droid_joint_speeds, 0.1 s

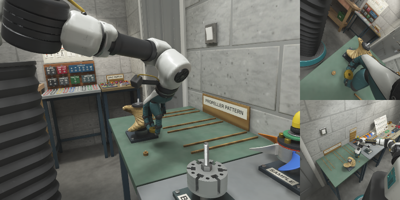R joints -9 63 85 100 -70 -82, 319 -476 88, -1 0 -100, 39 92 0, 26, tips 15 26 124, 24 67 125, 6 68 125, -10 40 61, -21 40 55. Torso joints 460. Base. Camera -148 -867 322, 74 63 -22, 64 -77 -7

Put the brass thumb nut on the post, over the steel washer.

[0.45, -0.18, 0.48, -0.26, -0.63, 0.34, 0.88, 0.000, 0.000, 0.000, 0.000, 0.000, 0.000, 0.000, 0.000, 0.000, 0.001, 0.005, -0.013, 0.000, 0.000, 0.000, 0.000, 0.000, 0.000, 0.00]
